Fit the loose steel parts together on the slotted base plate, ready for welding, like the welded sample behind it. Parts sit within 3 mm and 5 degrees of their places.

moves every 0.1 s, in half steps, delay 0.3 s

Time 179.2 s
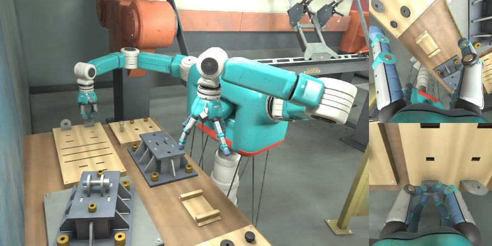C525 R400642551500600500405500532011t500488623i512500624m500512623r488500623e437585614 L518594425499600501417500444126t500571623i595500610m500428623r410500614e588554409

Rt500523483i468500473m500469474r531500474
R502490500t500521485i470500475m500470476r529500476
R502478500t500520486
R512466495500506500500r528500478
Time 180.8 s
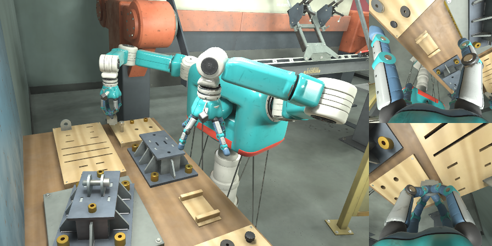C525 R430627532500600500434500575006t500491622i509500622m500510622r491500621e435579604 L517594425499600501417500444126t500571623i595500610m500428623r410500614e588554409

R578478454500536500500e500488442
R576478452498536500500e504482439
R576478454500538500500e508482435
R576476454500538500500
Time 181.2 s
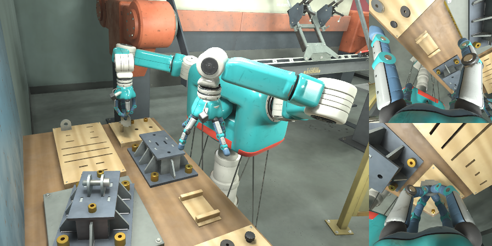C525 R447622522501600500457500590006t500491622i509500622m500510622r491500621e435576593 L518594425499600501417500444126t500571623i595500610m500428623r410500614e588554409

R576478454500536500500
R578478454500536500500
R576478454498536500500
R576480454498538500500
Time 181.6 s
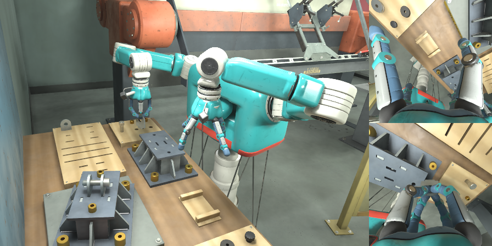C525 R466617510501600500487500599006t500491622i509500622m500510622r491500621e437572578 L518594425499600501417500444126t500571623i595500610m500428623r410500614e588554409

R578488454500538498500
R564504459500532500500
R544520474498524500500
R523524488498516500500
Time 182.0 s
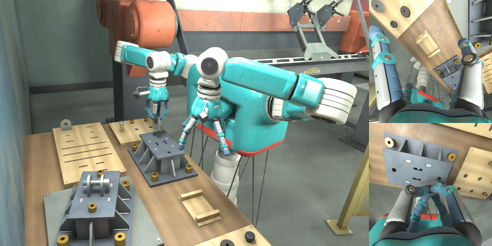C525 R483613500501600500515500599006t500491622i509500622m500510622r491500621e442568562 L517594425499600501417500444126t500571623i595500610m500428623r410500614e588554409

R510520497
R502510500
R500502502
hold
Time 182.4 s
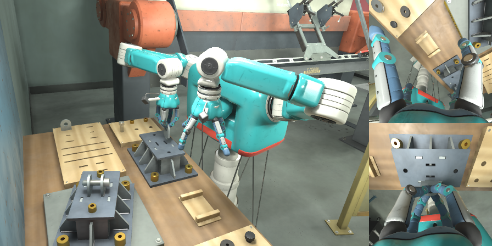C525 R491618494501600499531500595006t500491622i509500622m500510622r491500621e447568553 L517594425499600501417500444126t500571623i595500610m500428623r410500614e588554409

hold
hold
R500500500502500500500t500519486i470501475m500470475r528501479
R498504500504500502500
R496506500504500502500
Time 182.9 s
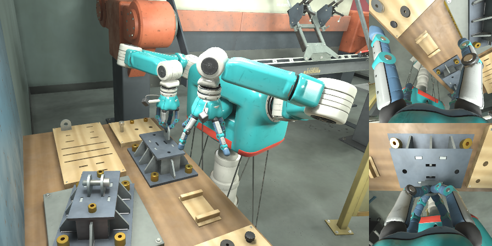C525 R491619494501600499531501595006t500491622i509500622m500510622r491500621e447569553 L518594425499600501417500444126t500571623i595500610m500428623r410500614e588554409

R496506500504502502500
R500508502
R502508502500500500500
R502508502t500519487i470501475r527501479
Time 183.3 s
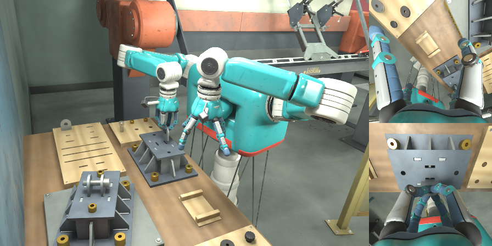C525 R491620494500600501531499595006t500491622i509500622m500510622r491500622e447569552 L518594425499600501417500444126t500571623i595500610m500428623r410500614e588554409

R502508502i470501475r527501479
R502508502i470501475r527501479
R500508502i470501475r527501479
R500504502i470501475r527501479
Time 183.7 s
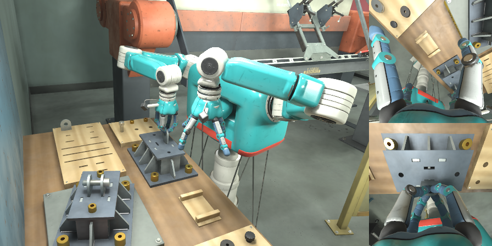C525 R490623494500600503531498595005t500491622i509500622m500510622r491500622e447571551 L518594425499600501417500444126t500571623i595500610m500428623r410500614e588554409

R502502502i470501475r527501479
Ri470501475r527501479
R500502502i470501475r527501479
Ri470501475r527501479
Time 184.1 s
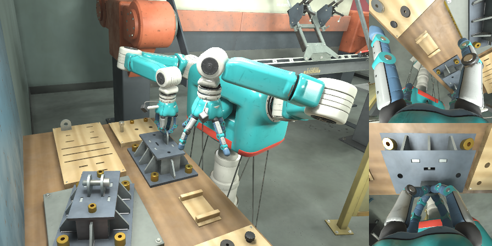C525 R490625494500600502531498595005t500491622i509500622m500510622r491500622e447571551 L518594425499600501417500444126t500571623i595500610m500428623r410500614e588554409

Ri470501475r527501479
R500496502i470501475r527502479
Ri470501475r527502479
R502498500i470502475r527502479
Ri470502475m501470475r527502479
Rt500516489i473501479m501473479r524501483
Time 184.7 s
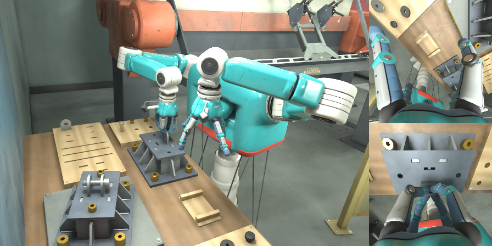C525 R490625494500600502531498595005t500491622i509500622m500510622r491500622e447571551 L518594425499600501417500444126t500571623i595500610m500428623r410500614e588554409

Rt500507496i488501493m500488493r511501494
Rt500499500i501500500m500501500r499500500
Rt500498500i502500500m500502500r498500500
Rt500498500i503500500m500503500r498500500
Rt500498500m500503500r498500500
Ri502500500
